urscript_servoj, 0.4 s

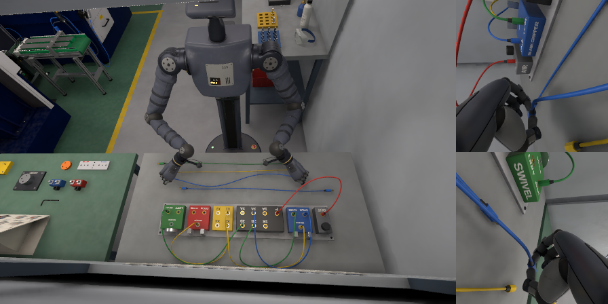R joints 22 33 -47 104 -17 -103 40, 483 -318 53, -15 -65 -74, 96 -27 4, 2, tips 17 34 107, 18 57 108, 7 45 63, -10 42 56, -22 42 51. L joints 5 31 -21 106 -25 -87 21, 476 412 54, -13 70 -70, -98 -22 -4, 2, tips 17 -34 106, 18 -58 108, 7 -45 63, -10 -42 56, -22 -42 51. Torso joints 806. Base. Camera 891 113 1053, -49 -8 -87, -4 100 -8
servoj([0.3808, 0.5756, -0.8276, 1.8170, -0.3013, -1.8020, 0.6921]) # right
rq_move(250) # right
set_thumb([0.017, 0.034, 0.107]) # right
set_index([0.018, 0.057, 0.108]) # right
set_middle([0.007, 0.045, 0.063]) # right
set_ring([-0.010, 0.042, 0.056]) # right
set_little([-0.022, 0.042, 0.051]) # right
servoj([0.0893, 0.5469, -0.3663, 1.8471, -0.4371, -1.5117, 0.3685]) # left
rq_move(250) # left
set_thumb([0.017, -0.034, 0.106]) # left
set_index([0.018, -0.058, 0.108]) # left
set_middle([0.007, -0.045, 0.063]) # left
set_ring([-0.010, -0.042, 0.056]) # left
set_little([-0.022, -0.042, 0.051]) # left
set_torso([0.806])
set_base([0.000, 0.000, 0.0000])

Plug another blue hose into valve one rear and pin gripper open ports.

servoj([0.3548, 0.5881, -0.6484, 2.0278, -0.2162, -1.8729, 0.7837]) # right
rq_move(255) # right
set_thumb([0.019, 0.044, 0.102]) # right
set_index([0.020, 0.049, 0.104]) # right
set_middle([0.007, 0.045, 0.062]) # right
set_ring([-0.010, 0.043, 0.055]) # right
set_little([-0.021, 0.042, 0.051]) # right
servoj([0.0824, 0.4951, -0.2206, 2.0769, -0.3368, -1.6531, 0.4212]) # left
rq_move(255) # left
set_thumb([0.018, -0.043, 0.102]) # left
set_index([0.020, -0.049, 0.103]) # left
set_ring([-0.011, -0.043, 0.056]) # left
set_base([0.000, 0.000, 0.0005])
